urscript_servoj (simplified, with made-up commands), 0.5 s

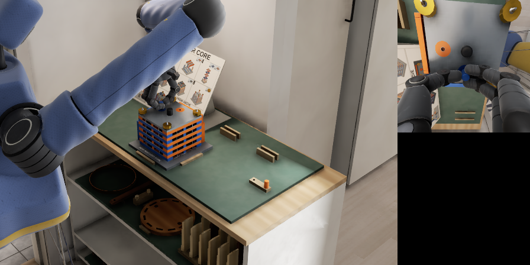R joints 123 7 -108 110 -67 27 -1, 608 136 166, -2 -1 -100, -97 -24 3, 1, tips 0 -14 159, 15 11 160, -15 9 160. Torso joints 608. Camera -184 -1652 1247, 40 75 -52, 89 -46 0
servoj([2.1391, 0.1256, -1.8844, 1.9176, -1.1645, 0.4725, -0.0211])
rq_move(253)
set_thumb([0.000, -0.014, 0.159])
set_index([0.015, 0.011, 0.160])
set_middle([-0.015, 0.009, 0.160])
set_torso([0.608])

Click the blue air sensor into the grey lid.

servoj([2.1361, 0.1249, -1.8865, 1.9182, -1.1639, 0.4684, -0.0211])
rq_move(255)
set_thumb([0.000, -0.006, 0.155])
set_index([0.015, 0.002, 0.155])
set_middle([-0.015, 0.003, 0.157])
